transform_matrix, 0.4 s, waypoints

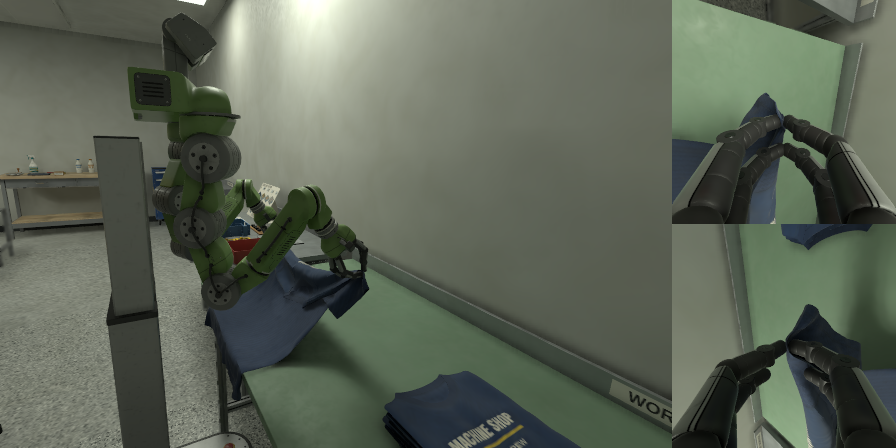R 439 -304 1104, 64 1 -77, -77 0 -64, 0, tips 18 -3 143, 18 13 145, -18 31 146, -18 -24 146. L 424 303 1049, 57 1 -82, 82 0 57, 0, tips 19 5 147, 18 -10 148, -18 -5 147, -18 4 147. Base. Camera -68 -1086 1435, 47 85 -22, 88 -48 3
right matrix: 0.008 -0.767 0.641 0.439 -1.000 -0.003 0.008 -0.304 -0.004 -0.641 -0.767 1.104; gripper: 0.000; thumb: 0.018 -0.003 0.143; index: 0.018 0.013 0.145; middle: -0.018 0.031 0.146; ring: -0.018 -0.024 0.146
left matrix: -0.007 0.819 0.573 0.424 1.000 0.002 0.009 0.303 0.006 0.573 -0.819 1.049; gripper: 0.000; thumb: 0.019 0.005 0.147; index: 0.018 -0.010 0.148; middle: -0.018 -0.005 0.147; ring: -0.018 0.004 0.147
base: 0.000 0.000 0.000

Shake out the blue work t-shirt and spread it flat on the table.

right matrix: 0.009 -0.814 0.581 0.474 -1.000 -0.006 0.007 -0.302 -0.002 -0.581 -0.814 1.072; thumb: 0.018 0.003 0.140; index: 0.018 -0.001 0.139; ring: -0.018 -0.024 0.147
left matrix: -0.007 0.856 0.517 0.450 1.000 0.004 0.006 0.304 0.003 0.517 -0.856 1.024; thumb: 0.018 -0.032 0.120; index: 0.018 0.041 0.105; middle: -0.018 0.041 0.106; ring: -0.018 -0.043 0.105
